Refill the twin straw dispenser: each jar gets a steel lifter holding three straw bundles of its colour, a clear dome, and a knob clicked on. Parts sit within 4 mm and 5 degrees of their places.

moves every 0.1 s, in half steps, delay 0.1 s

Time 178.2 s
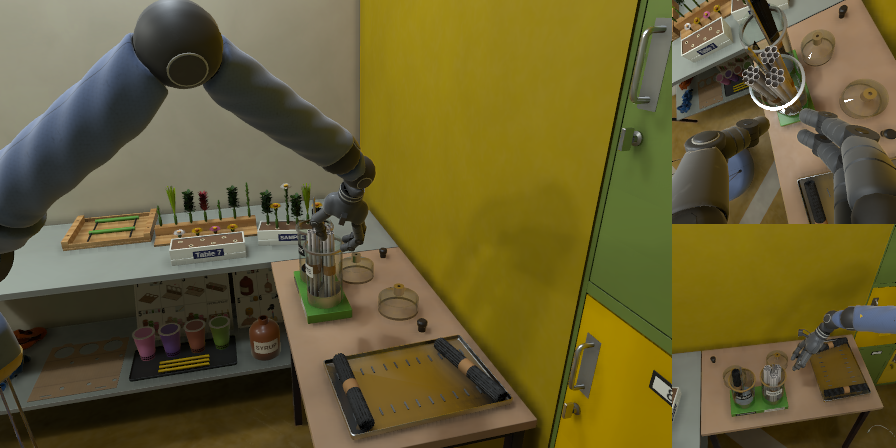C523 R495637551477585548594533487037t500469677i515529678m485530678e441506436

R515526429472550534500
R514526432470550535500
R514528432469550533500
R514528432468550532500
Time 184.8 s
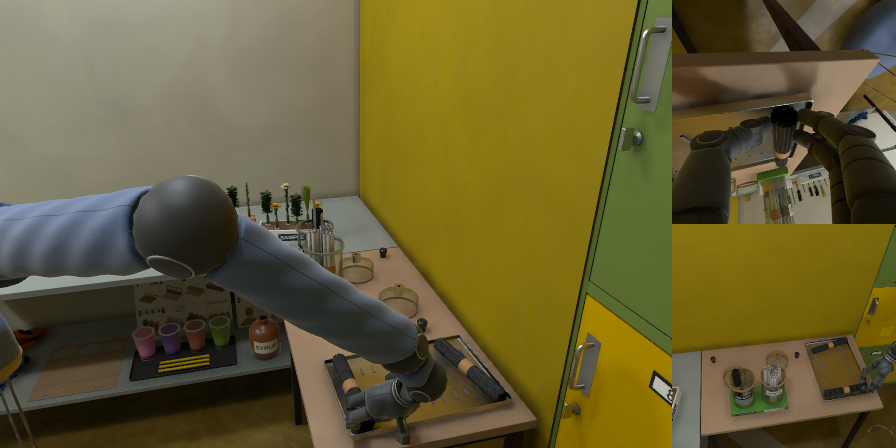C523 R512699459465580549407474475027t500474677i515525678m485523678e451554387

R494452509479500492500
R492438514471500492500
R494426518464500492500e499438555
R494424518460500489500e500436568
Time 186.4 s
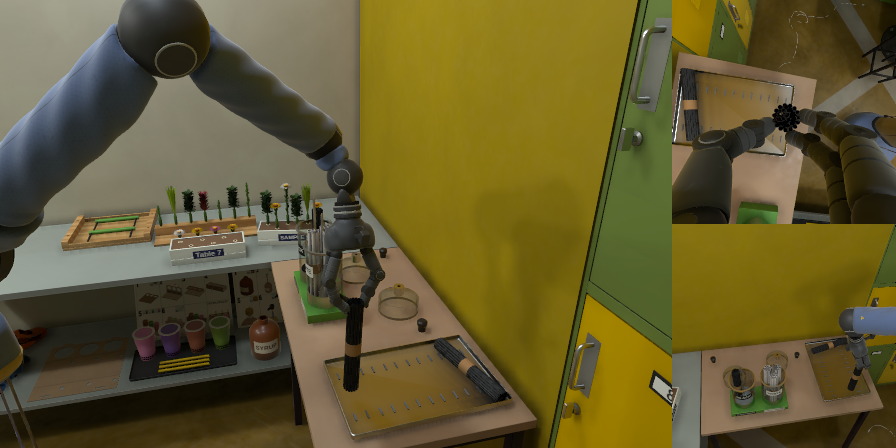C523 R505637484509595470408497461020t500478675i515528679m485512674e436500433

R469424594511442484500e480486460
R467426595511442484500e494504449
R464426598514442484500e498508452
R465430599515442486500e492500460
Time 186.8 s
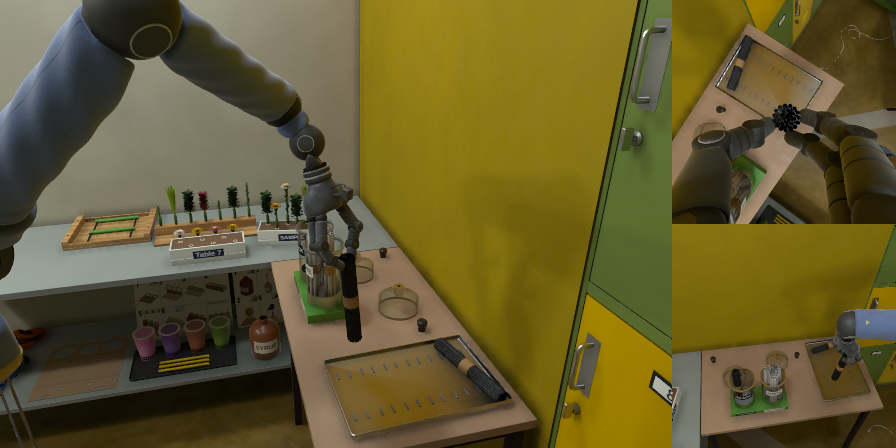C523 R499621504530594485432510427019t500478675i515528678m485511674e431496425

R465430599513444487500e488494472
R464432602513444487500e491498477
R467436603512446485500
R464438602510446482500e504508488
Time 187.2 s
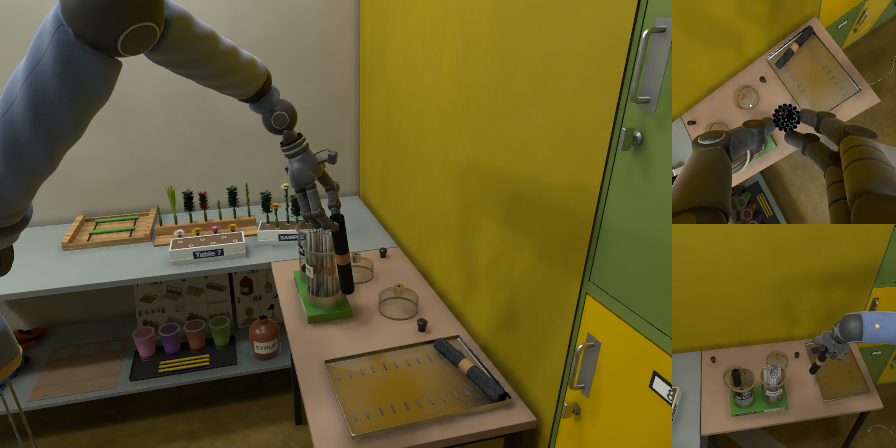C523 R493607526541591508468523408019t500478675i515528678m485511674e427494419

R466438604507448481500e526528489
R467438605505448478500e523522502
R468442604502450473500e505500520
R464442605502452468500e503496531
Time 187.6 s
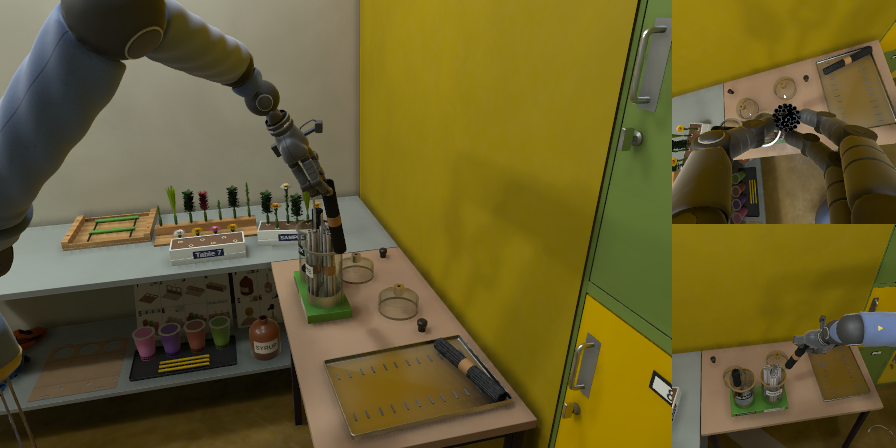C523 R486594548546584528508528404019t500478675i515528678m485511674e428495420

R461442609501454467500t500511497i500481494e520514532
R463444608499456468500e527520535
R468448607499458468500e533526541
R466450608499460465500t500513496i500480494m500498500e521514548
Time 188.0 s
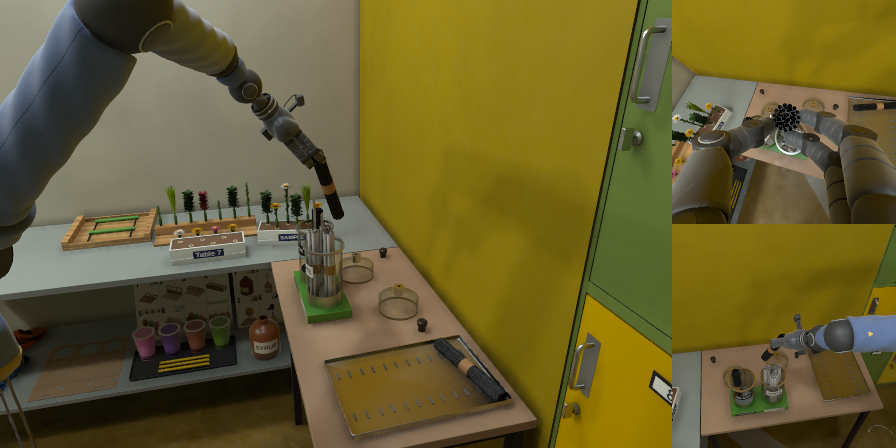C523 R479583571552573544545520413019t500478676i515528678m485511674e429494428

R464456609501462467500e527522554
R466460604498468471500e523520556
R471468591500476477500t500513495i500478493m500498499e528528553
R475478574501482483500e526528545
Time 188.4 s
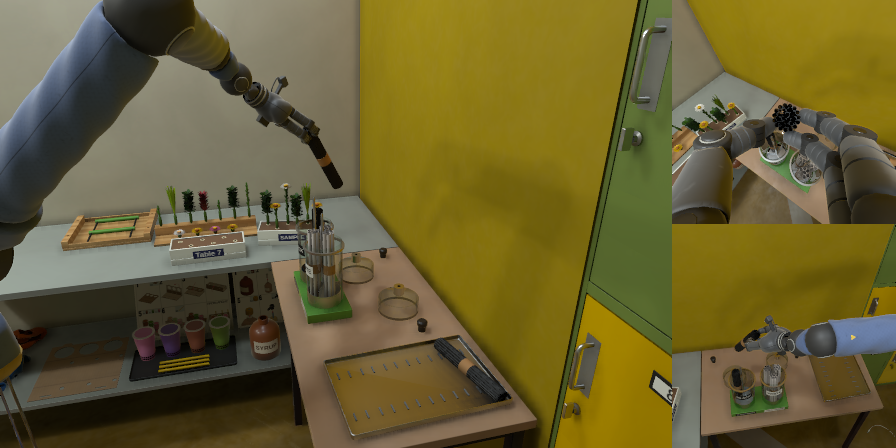C523 R473573595555562556569505428018t500478676i515528679m485510674e432496440

R482488554501488490500e516518537
R488494533
R492494514
hold
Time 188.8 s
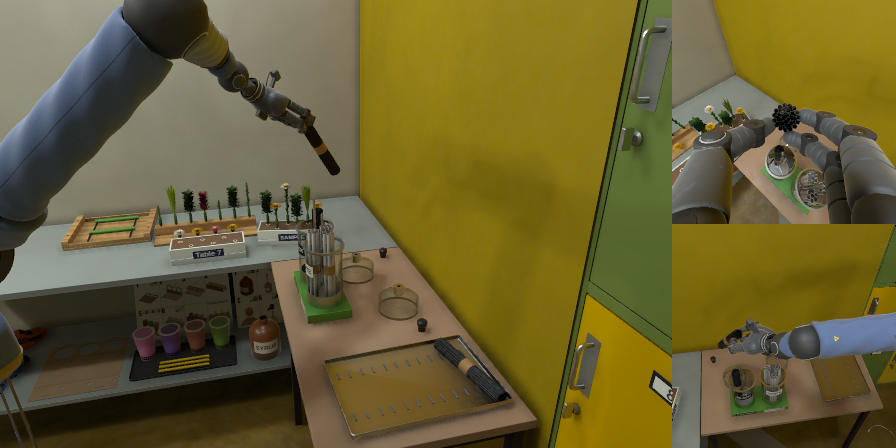C523 R470571607554558561575498434018t500478676i515527679m485509674e434497449

R496496498502498499500
hold
hold
R497494499
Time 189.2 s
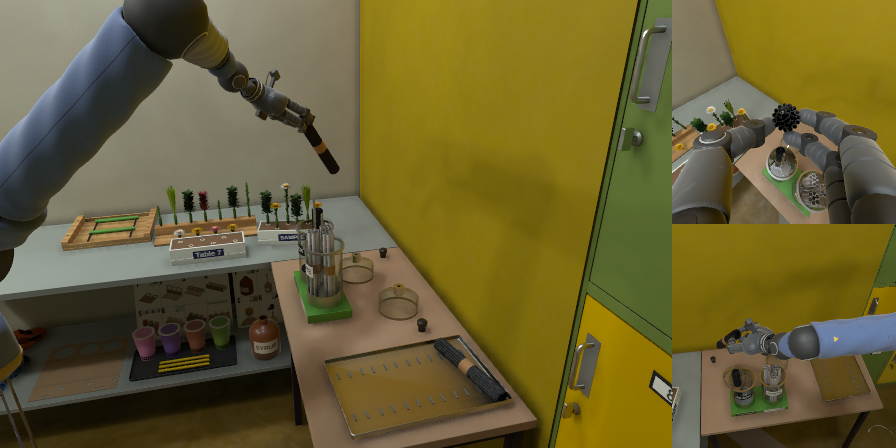C523 R469570608554557562576498435018t500478676i515527679m485509674e434498449

R496482498e506490501
R496464498e506472501
R494448499e506460501
R494440499e504458502
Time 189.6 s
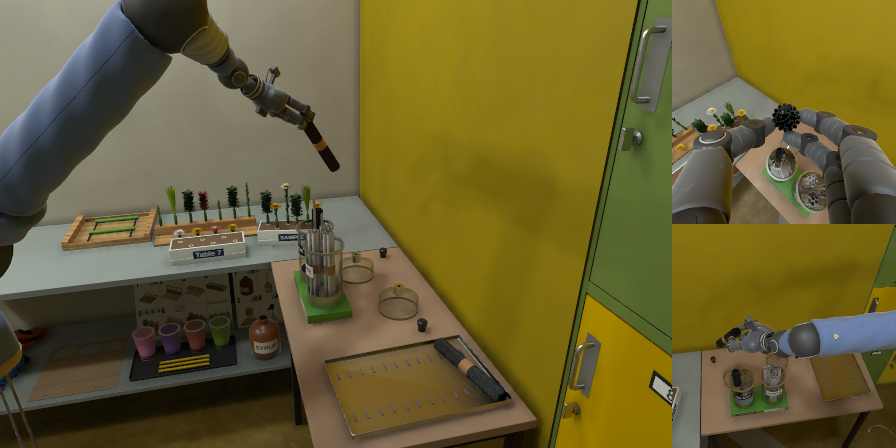C523 R469567608554557562576498435018t500478676i515527679m485509674e434494449

R497440499e503458501
R497448499e504460502
R496458498e507464503
R496456498e507464503
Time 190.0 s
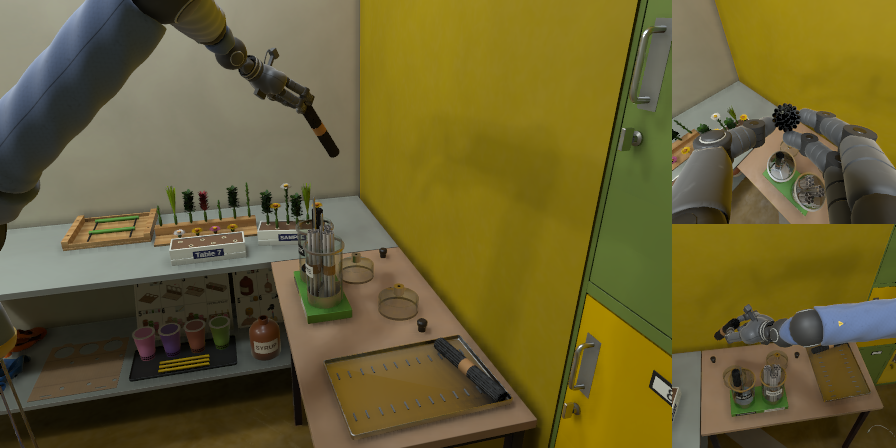C523 R469556608554557562576498435018t500478676i515527679m485509674e434484449

R496456498m500500501e508466502
R496468498e509472504
Re509488504
hold
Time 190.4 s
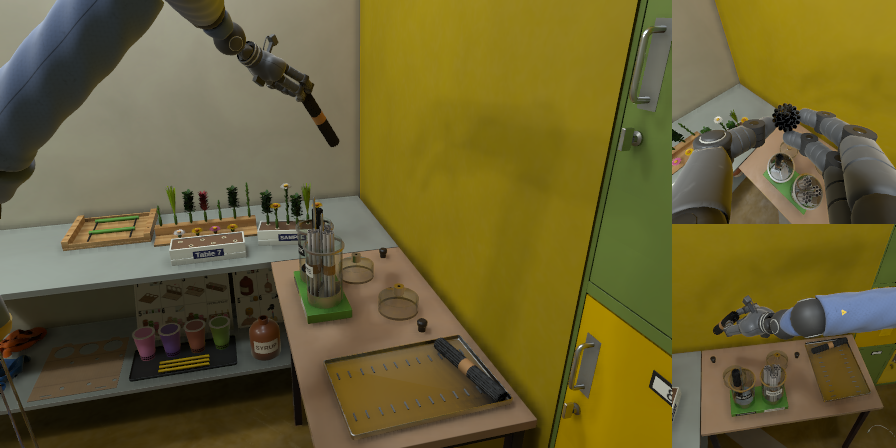C523 R469548608554557562576498435018t500478676i515528679m485509674e434476449

hold
hold
hold
R494500499497500502500
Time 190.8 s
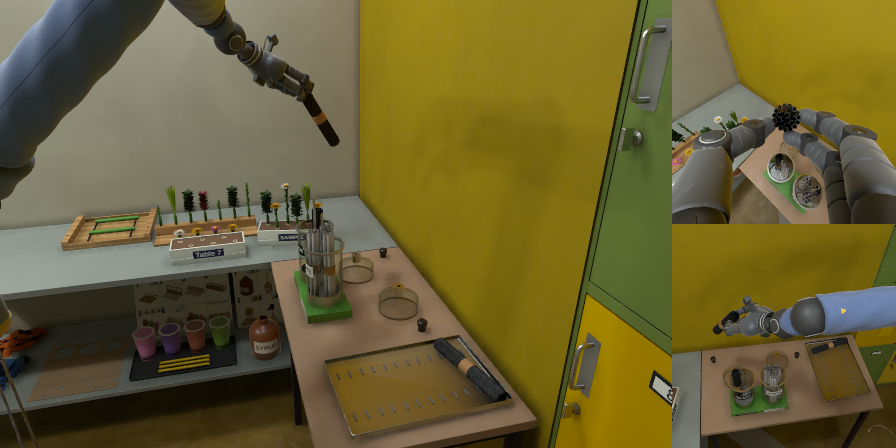C523 R470548608554557562576498435018t500478676i515528679m485509675e434475449

R494506499493500507500
R496512500489500512500e516520518
R496518500485502514500e526532524
R498526501480502517500e518524533
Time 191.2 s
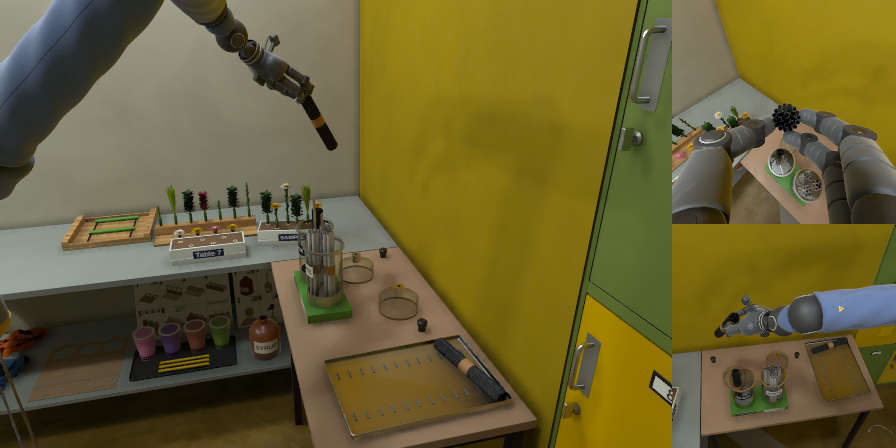C523 R469550608551563559576499435018t500478676i515527679m485509675e435476451

R498530501478500521500
R496530500474500523500
R493530500474500523500
R494532501474500523500t500512496m500499499e503516562
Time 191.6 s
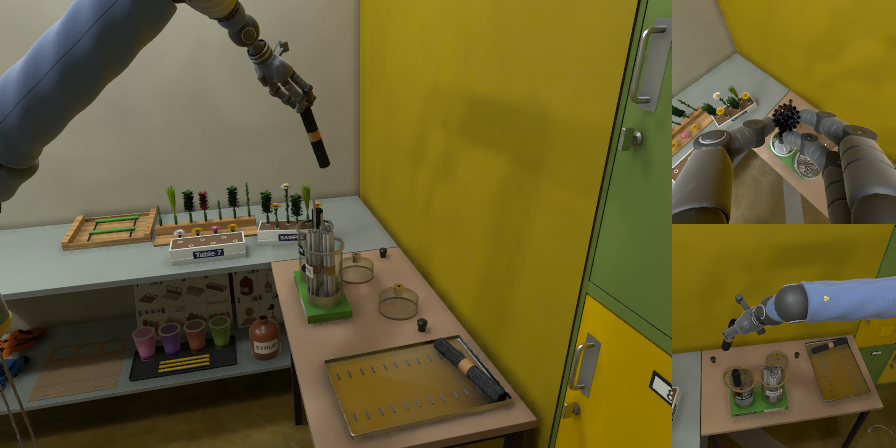C523 R469558608541578548576500435018t500478676i515528679m485509675e436478459

R498532501474500523500e514530564
R500528500478500521500e509526560
R498522501482500516500e499514552
R494514499486500511500
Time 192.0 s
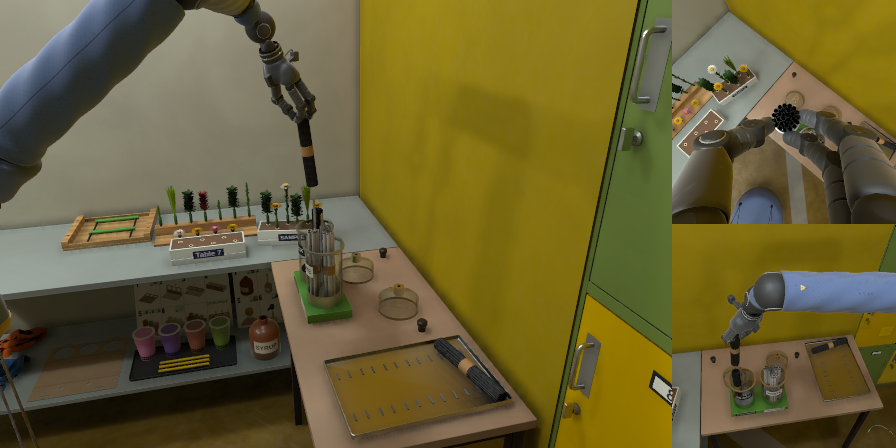C523 R469565608527591533576501435018t500477676i515527679m485509674e436481470

R493508500491500508500
R494502499495502503500
hold
hold
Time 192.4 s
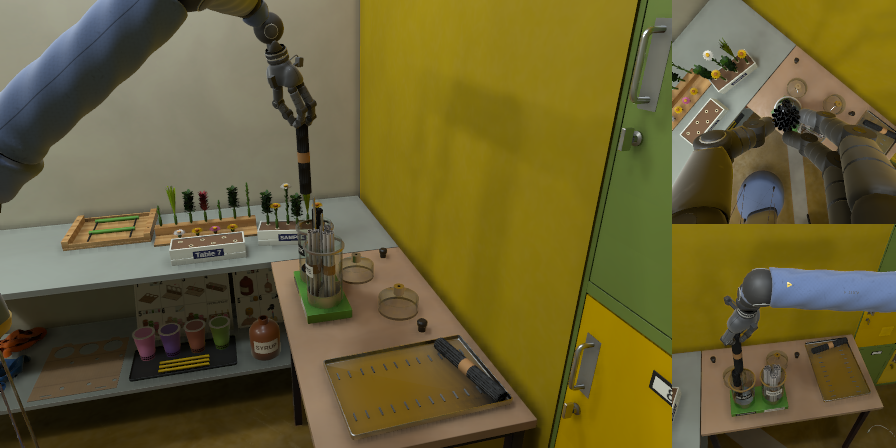C523 R468568608521594526576501435018t500477676i515527679m485509674e435481476

hold
hold
R497498499498502501500
R497504499497504502500
R497514499498504501500
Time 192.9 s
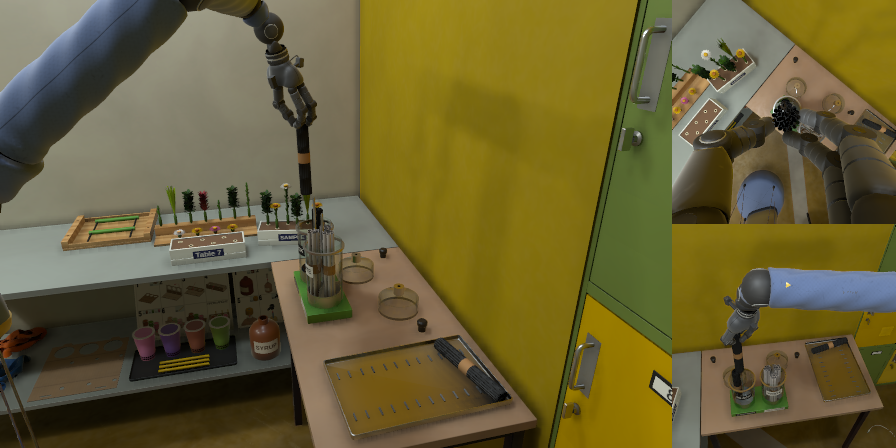C523 R468568608521594525575501434018t500477676i515527679m485509674e435481477

R496532498498504501500
R497548495
R498568497e529540508
R499584498
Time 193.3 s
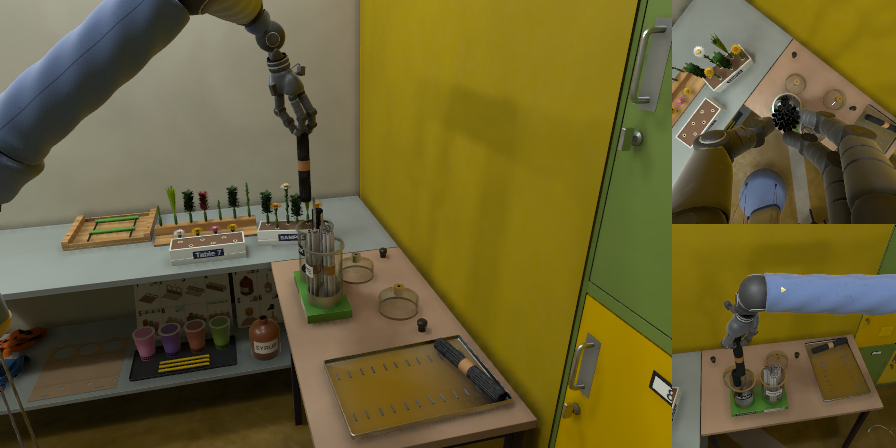C523 R468575608521595523573500432018t500477676i515527679m485509674e436483479

R497596499
R496598500
R493600497e533554512
R495600496
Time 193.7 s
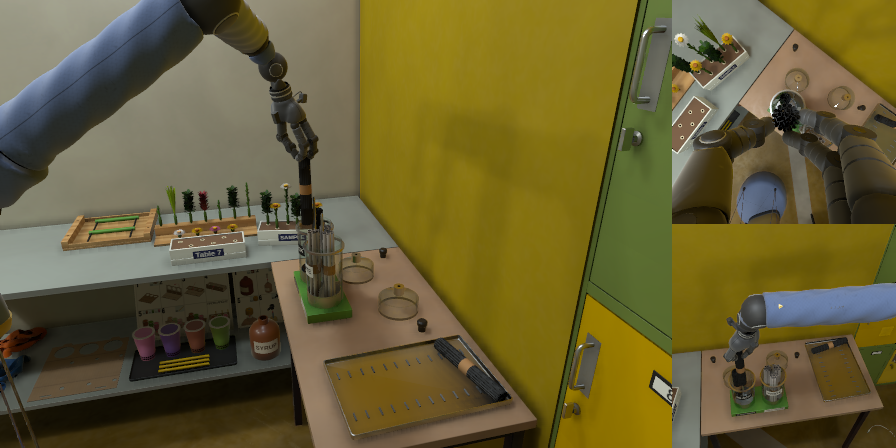C523 R469595608521595523573500432018t500477676i515527679m485509674e441491481

R496602498
R497598499503500501500
R496600498e526556519
R498594497e524558520
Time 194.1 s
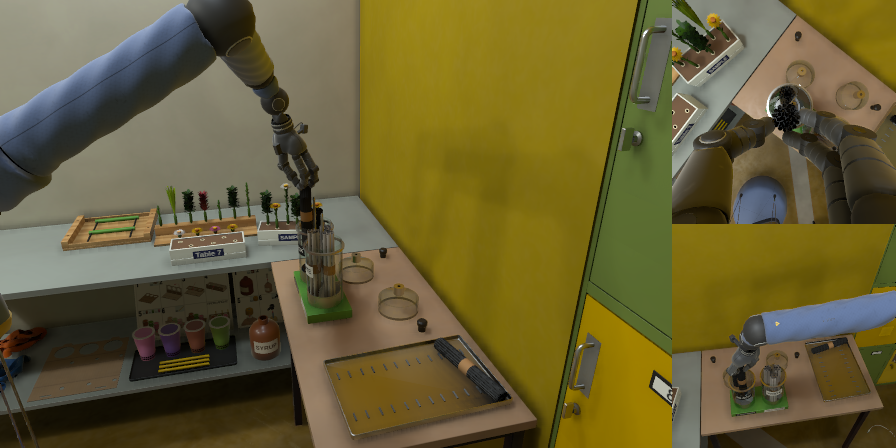C523 R469617608521595523573500432018t500477676i515527679m485509674e446500484

R496582498e520550521
R496568498500500500500e514542519
R496552498
R496536498
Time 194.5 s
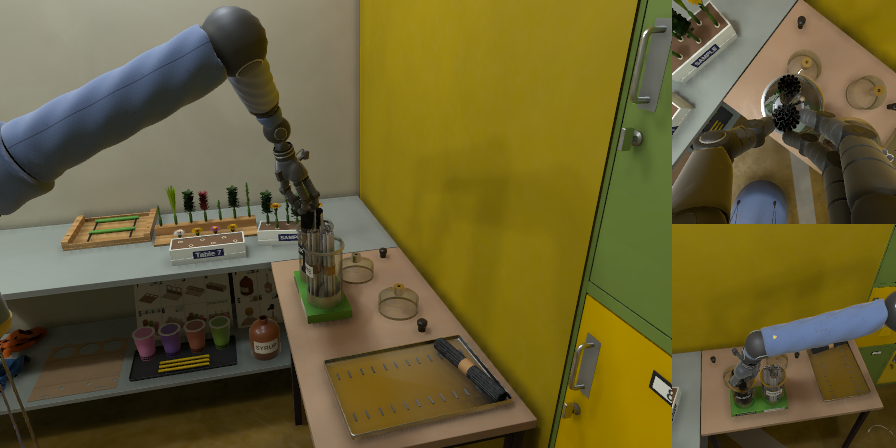C523 R469636608520595523573501432018t500477676i515527679m485509674e450509488

R497518499t500510497i500480493m500502501
R497508499t500507497i500485495m500501500
R497502499t500503499i500495499
Rt500499500i500501500
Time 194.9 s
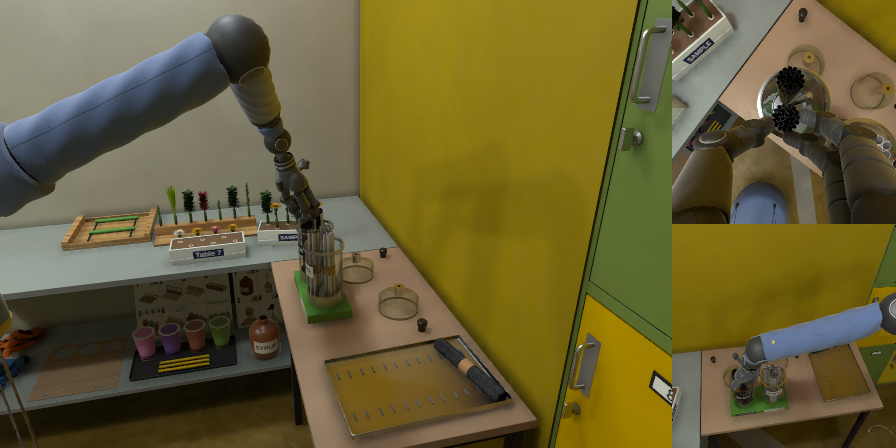C523 R469642608520595523573501432019t500477676i515527678m485510674e451512489

Rt500499500i500503500m500502500
Rt500497500i500503500m500503500
Rt500496500i500504500m500505500
Rt500492500i500506500m500515503
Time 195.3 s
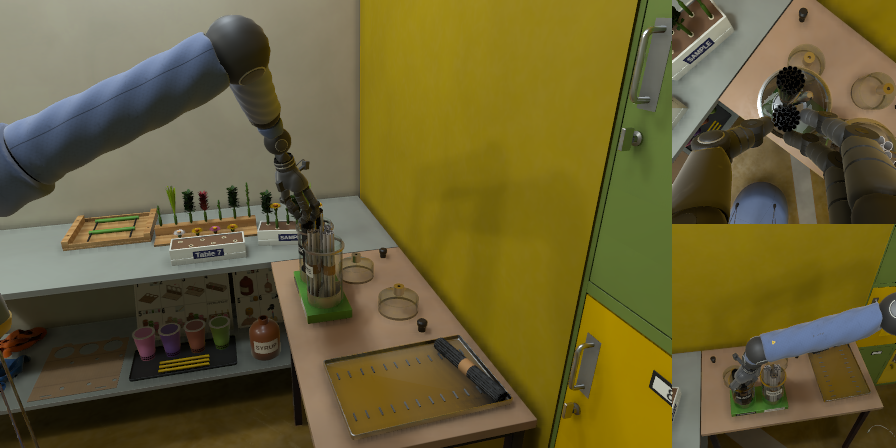C523 R469642608520595523573501432023t500475677i515530679m485511674e451512489

Rt500494500i500503500m500516504
Ri500499499m500514503
Rm500508502
Rm500505501
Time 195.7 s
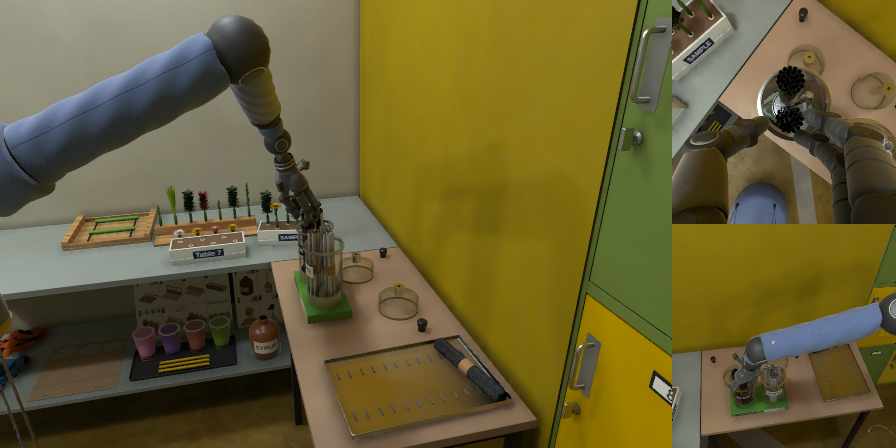C523 R469642608520595523573501432040t500468677i515534678m485526677e451512489

hold
hold
R497494499
hold
R496492498
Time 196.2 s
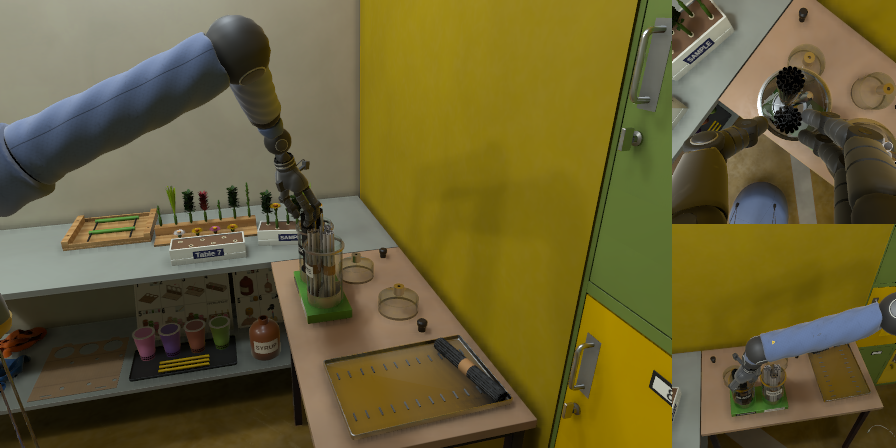C523 R469642608520595523573501432041t500468677i515532678m485531678e451512489

R496490498
R497484499
R497480499
R497472499
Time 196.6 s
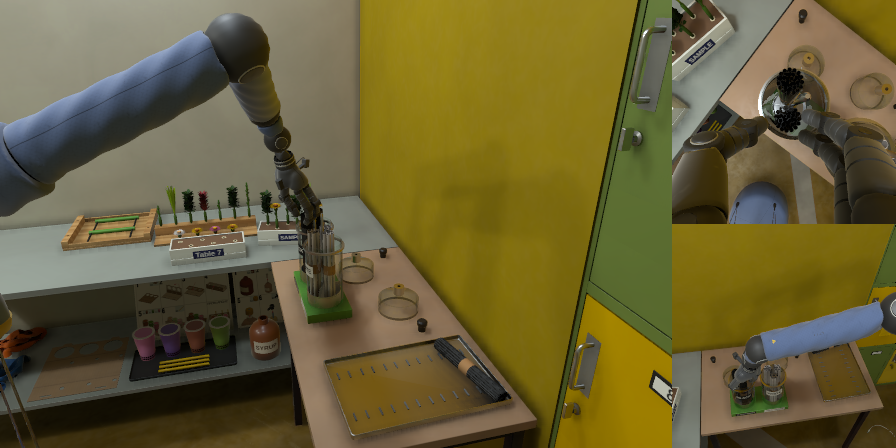C523 R469640608520595523573501432041t500468677i515532678m485531678e451511489

R497466499
R497466499
R496472498
R496484498
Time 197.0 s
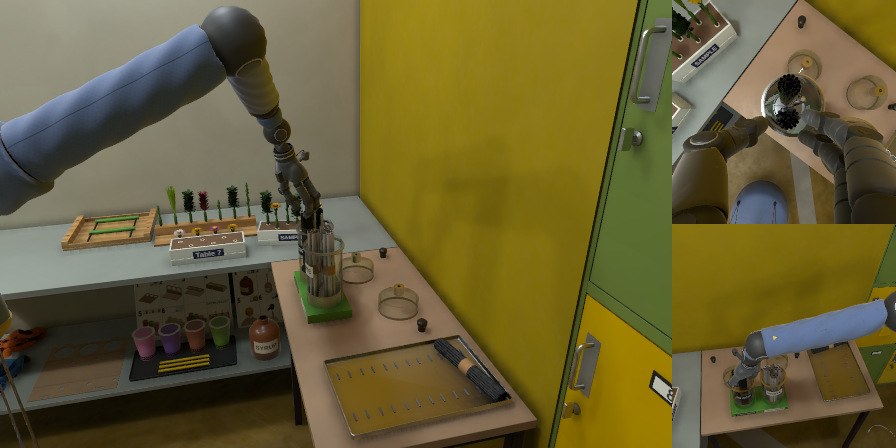C523 R469634608520595523573501432041t500468677i515532678m485531678e450508488

R497492499
hold
hold
R501484494501510502500t500501500i500498500m500499500e504508500
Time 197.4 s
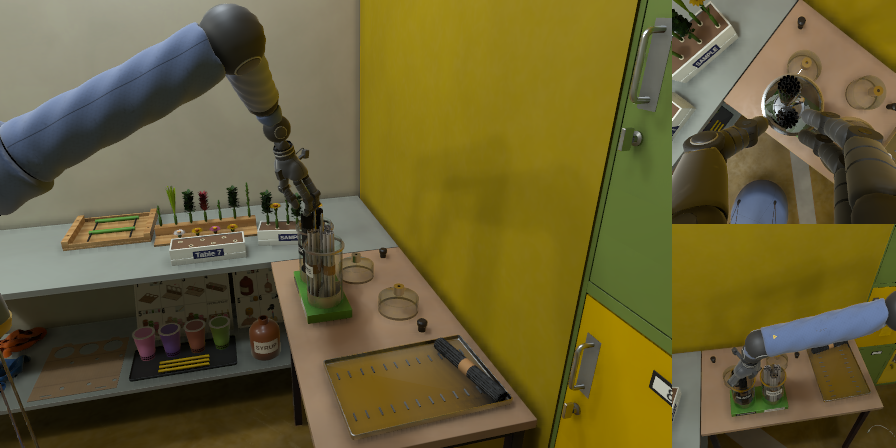C523 R469633608520595523573501432041t500468677i515532678m485531678e449508487

R505472490501520502500t500504499m500497499e505506497
R514460484502530503500t500501500i500498500m500499500
R521456477502540503500t500504499i500498499m500497499
R529448470503552505500t500499500i500499500m500501500
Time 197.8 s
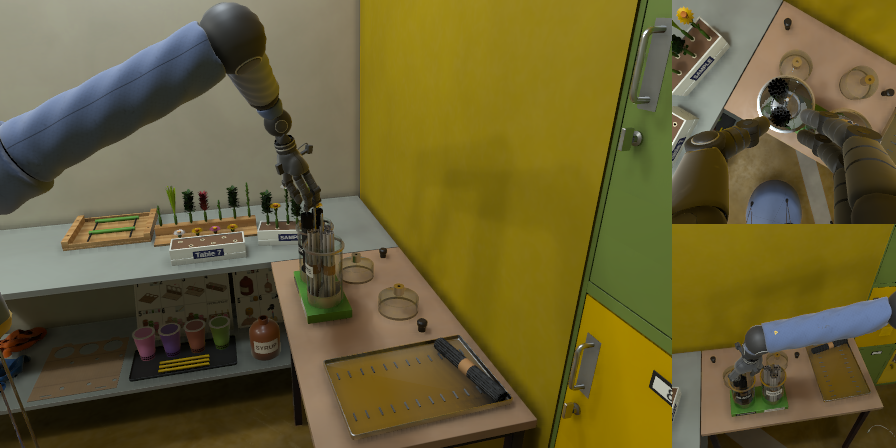C523 R471628606522595521561503421037t500470676i515530678m485529678e450507486

R533446466503560505500
R540450461503564505500i500500501m500501501e501500494
R545454458503566505500e504504495
R547462454504564502500e506506494
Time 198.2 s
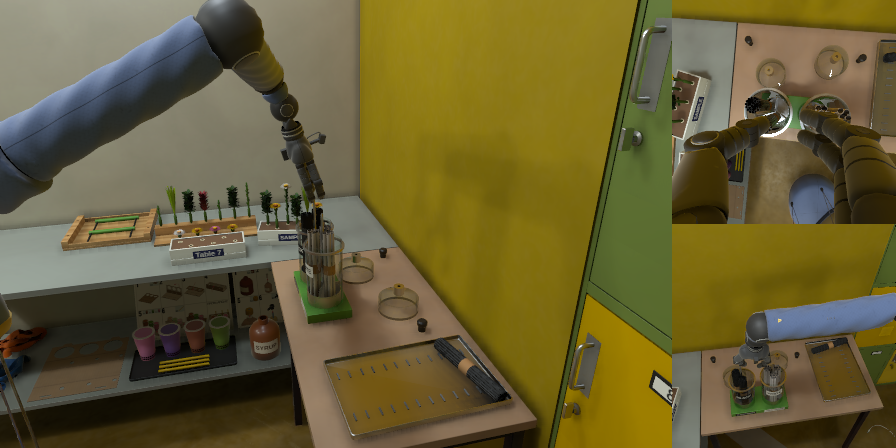C523 R479618598525596513521508403038t500469676i515530678m485530678e449505482

R549466453504564500500
R549470451506566499500
R551474450506566499500e491486501
R553478448505564497500e490486504
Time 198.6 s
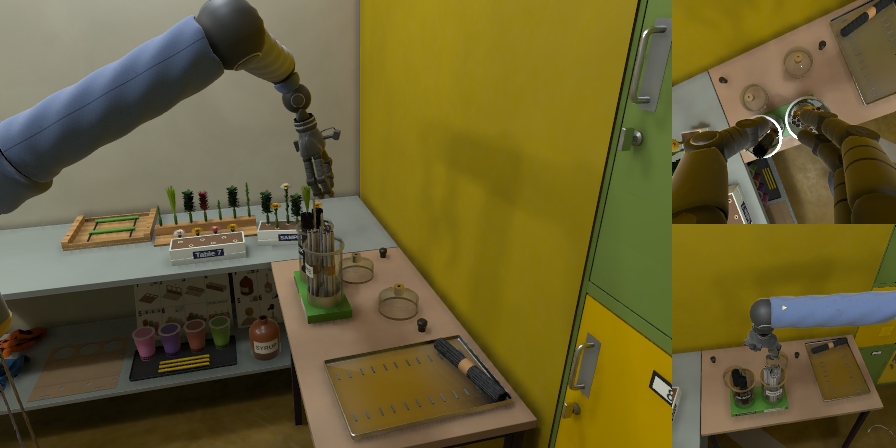C523 R490612588528596505475513404038t500469676i515529678m485530678e450505479

R554480450506564494500e488484507
R556484449507564493500e491488508
R554488447507564493500e495496508
R554492447509564492500e493492511
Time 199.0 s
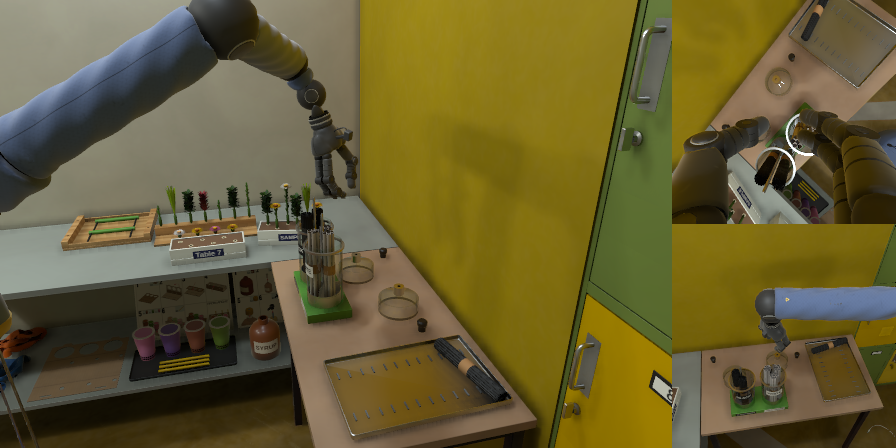C523 R503609577531595496435519427038t500469676i515529678m485530678e448500478

R553496448508562490500e494496513
R545496455508554490500
R537500461506546491500e501508513
R530500469505536492500e493498519
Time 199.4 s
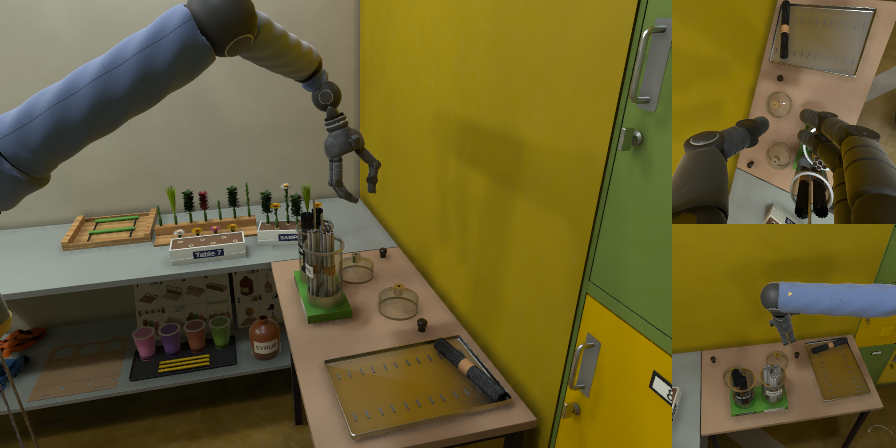C523 R513609567533594489412527461038t500469676i515529678m485530678e448499478

R520496478503524493500e493498519
R507496489502512496500
hold
hold
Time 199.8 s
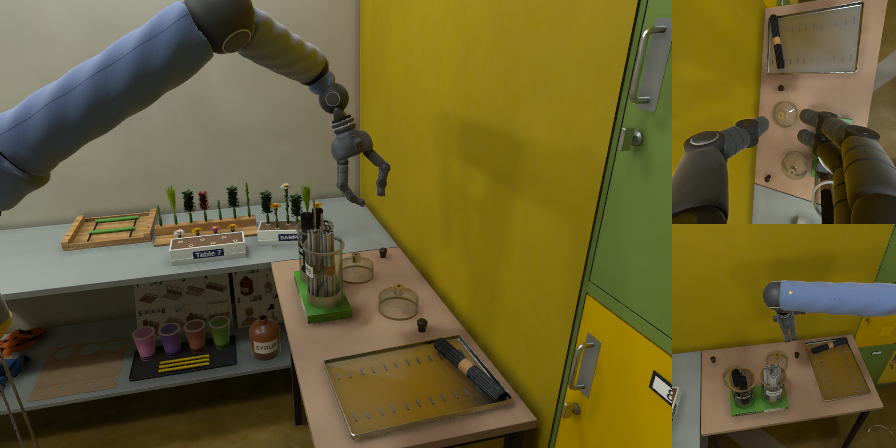C523 R518609563534593486408530476038t500469676i515529678m485530678e446498478

hold
R497496499
R497496495
R495496492 B501499501
R495496489500502500500 B502499502
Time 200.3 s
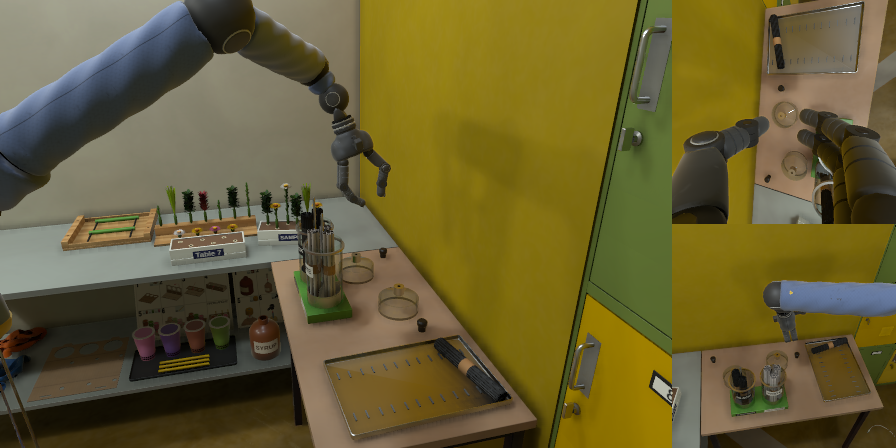C523 R518609563534593486408530476038t500469676i515529678m485530678e447498478

R496496486 B503498503
R495498484 B504498503
R495496480500502500500 B504497504
R494496475 B505497505
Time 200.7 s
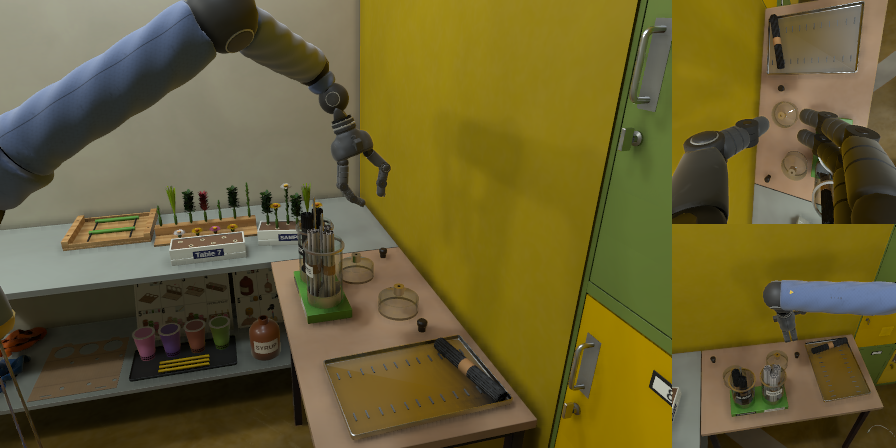C523 R518609563534593486408530476038t500469676i515529678m485530678e448498478

R493494474500502500500 B505496505
R494496471499502498500 B506496505
R493496466499502498500 B507496506
R492496465500504500500 B507496507
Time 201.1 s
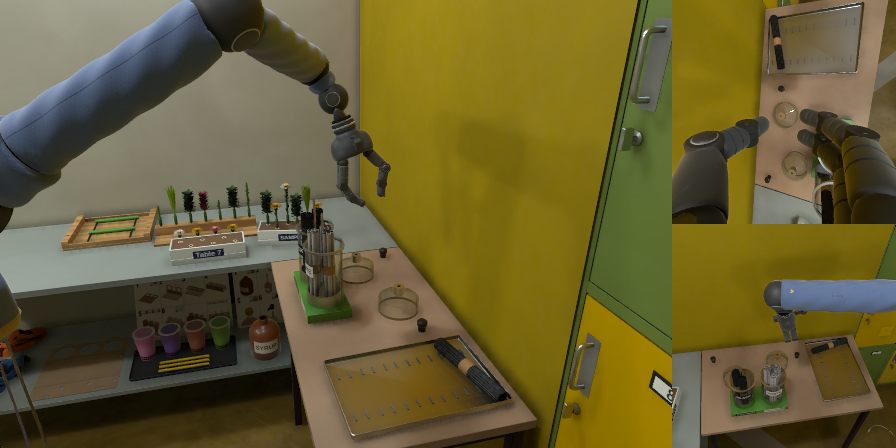C523 R518609563535593486408531476038t500469676i515529678m485530678e451497477

R491496463 B507495508
R492496460500504500500 B508494508
R491496459 B509494508
R493498458498504501500 B510494508
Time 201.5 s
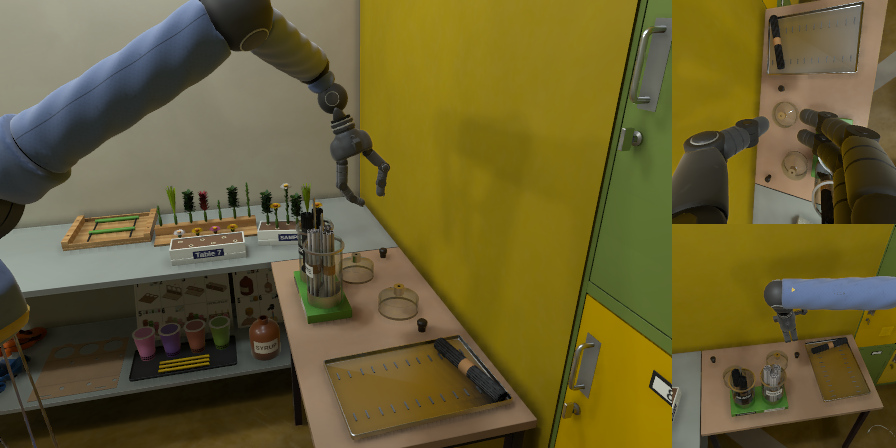C523 R517609563535593486408531476038t500469676i515529678m485530678e455497476

R491496456498504501500 B510494509
R490494454500504500500e515514463 B510493510
R490496450500504500500 B510493510
R492496446500504500500 B511493510
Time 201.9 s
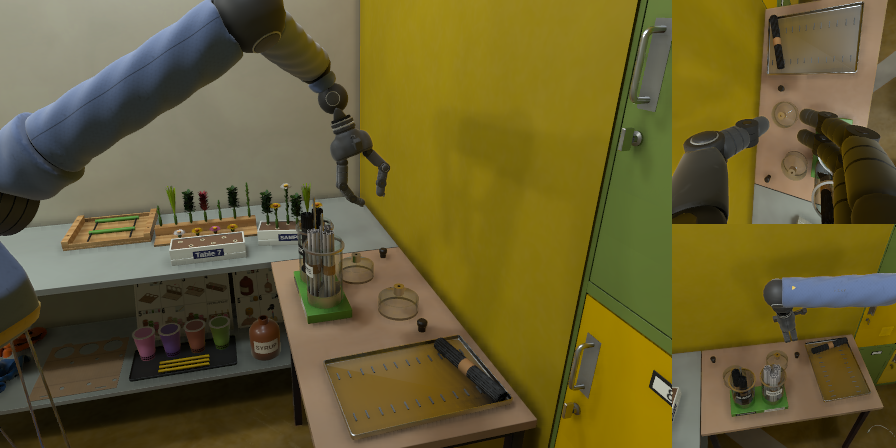C523 R517609563534593486408530476038t500469676i515529678m485530678e460497474

R491498444498506501500 B511493511
R489496448 B511492511
R489496448500504500500 B512492511
R491496444500506500500 B512492511
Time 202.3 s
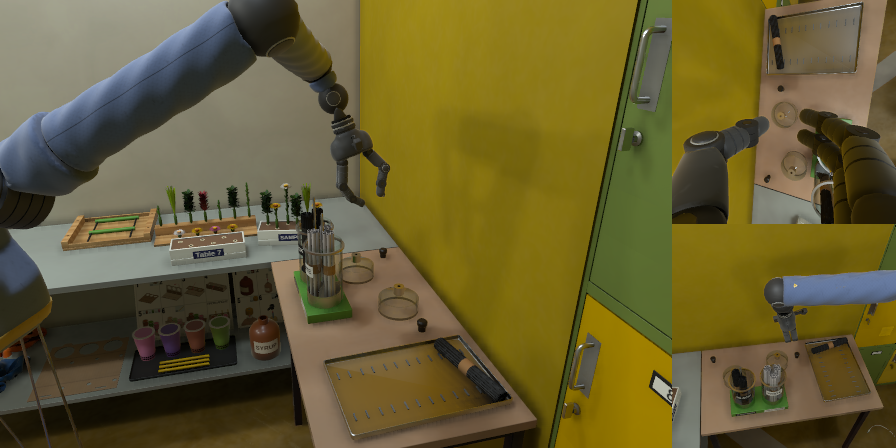C523 R518609563534593486408530476038t500469676i515529678m485530678e466499473

R491496444 B512492511
R490496443497504499500 B512492512
R489496441499506498500 B513492512
R489496444500506500500e507512454 B513492512
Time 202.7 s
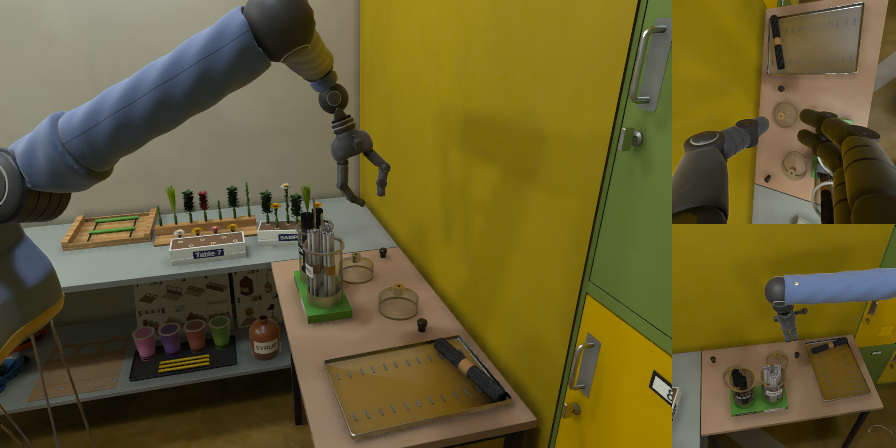C523 R518609563535593486408531476038t500469676i515529678m485530678e472501471

R489496444498504501500e503504456 B513492511
R490496443498504501500e498498459 B512492511
R490498443500506500500e497498457 B512492511
R490496443500506500500e497498457 B512492512
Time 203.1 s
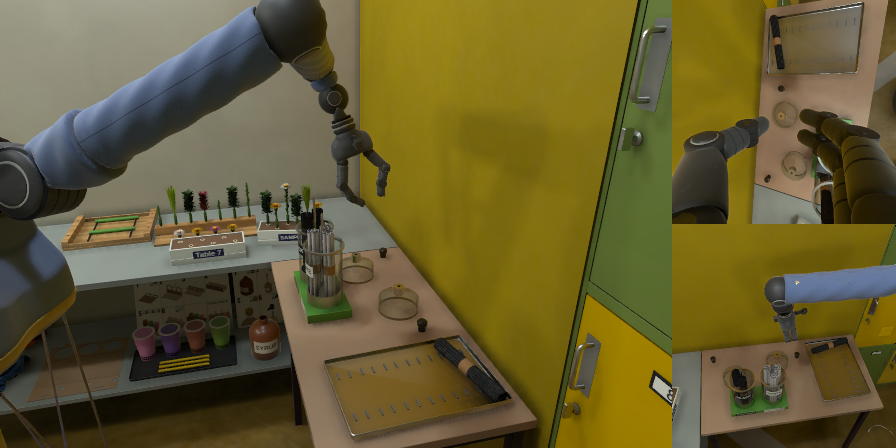C523 R518609563534593486408530476038t500469676i515529678m485530678e477501471

R491494444e496498460 B512492512
R490496445498504501500e496500460 B512492511
R491496447498506501500e497500462 B511493510
R491496447e497500462 B511493510
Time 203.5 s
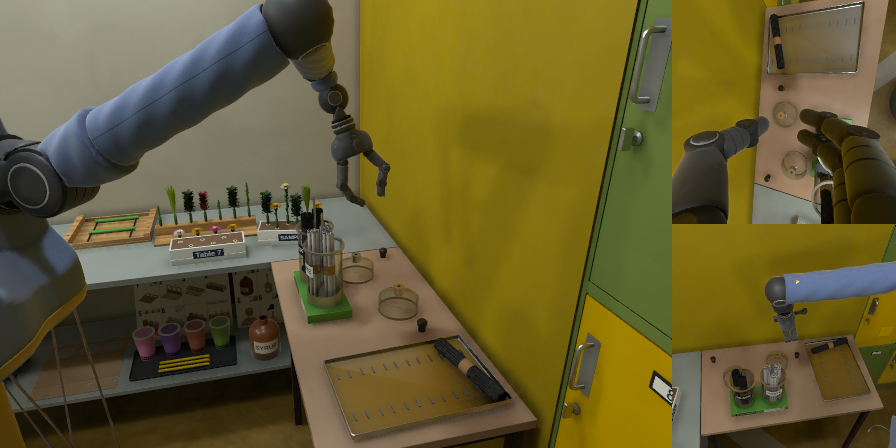C523 R518609563534593486408530476038t500469676i515529678m485530678e480500471

R489496448499504498500e496500463 B511493511
R490496450499504498500e496502463 B511493510
R492496453500504500500e495502465 B510493510
R493496455498504501500 B510493509
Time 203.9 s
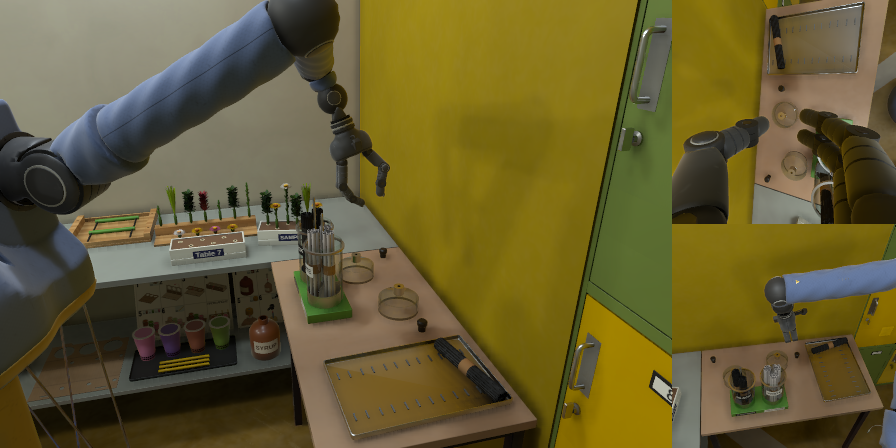C523 R518609562535593486408531476038t500469676i515529678m485530678e482499471

R491498456498504501500 B509494509
R493496458500504500500 B509494508
R492496460500504500500 B508495508
R493496462 B508495507
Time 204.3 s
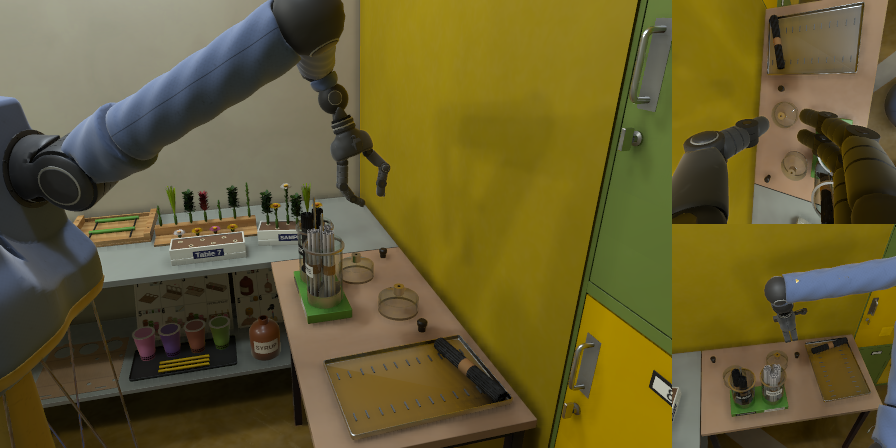C523 R518609563534593486408531476038t500469676i515529678m485530678e485499472

R492496465500504500500 B507495507
R494496468 B507495506
R495496473 B506496506
R496496474498502501500 B506497505
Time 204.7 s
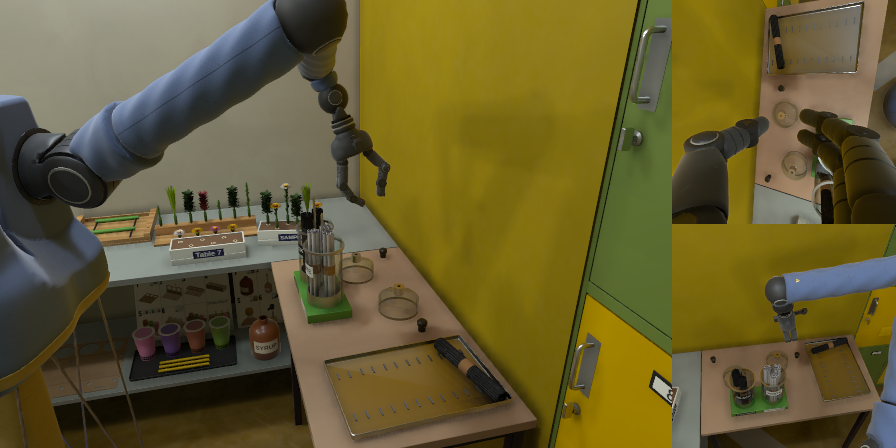C523 R518609562534593486408530476038t500469676i515529678m485530678e486498472

R494496475 B505497505
R494498478500502500500 B504497504
R494496483 B503498503
R496496486 B503498503
